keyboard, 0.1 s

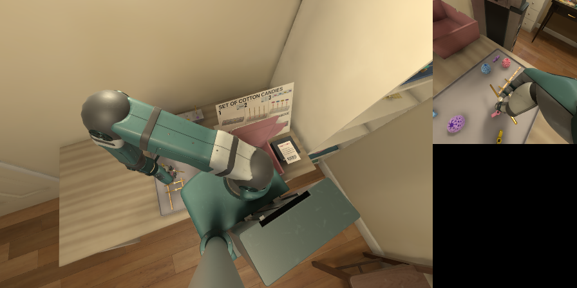R -215 854 235, 15 86 50, 46 39 -80, 3, tips 15 33 124, 17 58 126, 7 44 63. Base. Head -30 66. Camera 943, 0 91 41, 100 0 0

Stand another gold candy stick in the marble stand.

> a2 r5 w22 i1 e4 j4 x3
